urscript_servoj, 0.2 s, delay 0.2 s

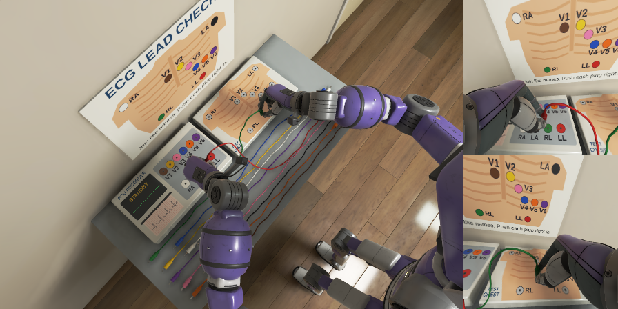R joints 69 36 -45 104 27 -74 74, 605 -127 145, 21 34 -92, 94 -34 8, 0, tips 10 36 125, 16 57 125, 7 44 67, -10 42 59. L joints 87 40 -66 98 38 -68 84, 625 113 163, 17 -36 -92, -94 -34 -4, 0, tips 11 -37 124, 16 -57 126, 7 -45 62, -10 -43 56. Torso joints 452. Base. Camera 401 243 1054, 20 -21 -96, -75 -66 -1
servoj([1.2020, 0.6309, -0.7893, 1.8178, 0.4689, -1.2943, 1.2922]) # right
rq_move(255) # right
set_thumb([0.010, 0.036, 0.125]) # right
set_index([0.016, 0.057, 0.125]) # right
set_middle([0.007, 0.044, 0.067]) # right
set_ring([-0.010, 0.042, 0.059]) # right
servoj([1.5247, 0.6931, -1.1477, 1.7141, 0.6651, -1.1884, 1.4689]) # left
rq_move(255) # left
set_thumb([0.011, -0.037, 0.124]) # left
set_index([0.016, -0.057, 0.126]) # left
set_middle([0.007, -0.045, 0.062]) # left
set_ring([-0.010, -0.043, 0.056]) # left
set_torso([0.452])
set_base([0.000, 0.000, 0.0000])

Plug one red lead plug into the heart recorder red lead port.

servoj([1.0972, 0.5875, -0.7470, 1.7660, 0.4327, -1.1086, 1.3727]) # right
set_thumb([0.012, 0.045, 0.122]) # right
set_index([0.017, 0.050, 0.124]) # right
servoj([1.4421, 0.6299, -1.1266, 1.6020, 0.6167, -0.9885, 1.5664]) # left
set_thumb([0.014, -0.051, 0.120]) # left
set_index([0.018, -0.043, 0.121]) # left
